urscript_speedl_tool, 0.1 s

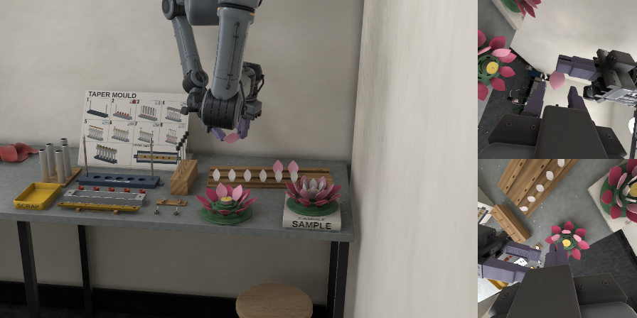R 17 640 1914, -8 98 19, 83 17 -54, 3. L -42 635 1931, 44 20 -87, 10 -98 -17, 46. Base. Camera 898, 0 36 93, 100 -1 0

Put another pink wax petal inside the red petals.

speedl(in_tool([-0.011, 0.019, -0.002, -0.04, -0.03, 0.54]), a=5) # right
rq_move(255) # right
speedl(in_tool([0.000, 0.000, 0.000, 0.00, 0.00, 0.00]), a=5) # left
rq_move(130) # left
set_base([0.000, 0.000, 0.00])
